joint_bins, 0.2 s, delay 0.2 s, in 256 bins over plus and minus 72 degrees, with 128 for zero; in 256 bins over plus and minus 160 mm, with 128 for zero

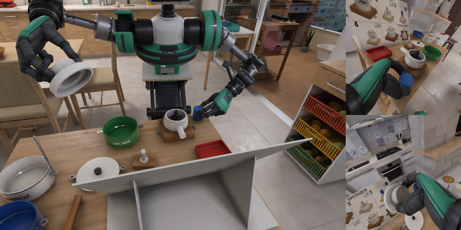R joints 144 64 -118 96 86 -47 92, 638 -277 345, 46 62 -64, 80 -60 -1, 50, tips 14 14 124, 24 79 126, 6 80 126, -10 43 56, -22 42 51. L joints 9 57 -11 126 89 -51 27, 405 107 55, -25 -72 -64, -95 32 1, 40, tips 15 -19 124, 24 -74 125, 7 -74 125, -10 -43 56, -22 -42 51. Torso joints 227. Base. Camera 1049 -90 508, -80 10 -59, 11 99 2

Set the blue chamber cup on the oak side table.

128 128 128 128 128 128 128 95 128 128 128 128 128 128 128 128 128 128 128 128 128 128 128 127 128 128 127 128 129 127 69 128 128 128 128 128 128 128 128 128 128 128 128 128 128 128 128 128 128 128
